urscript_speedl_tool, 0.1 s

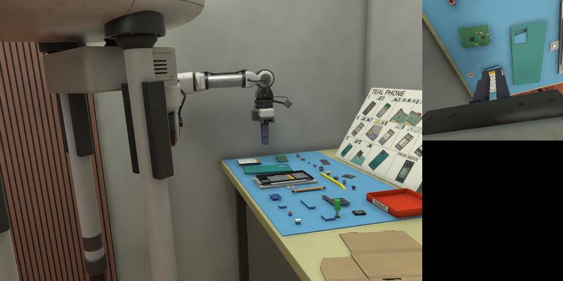R 182 259 1194, -1 100 0, 6 0 -100, 12. Base. Camera 346, -1 20 98, 100 6 0

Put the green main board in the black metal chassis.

speedl(in_tool([0.157, -0.050, 0.092, -0.01, 0.01, 0.37]), a=5)
rq_move(227)
set_base([0.000, 0.000, 0.00])
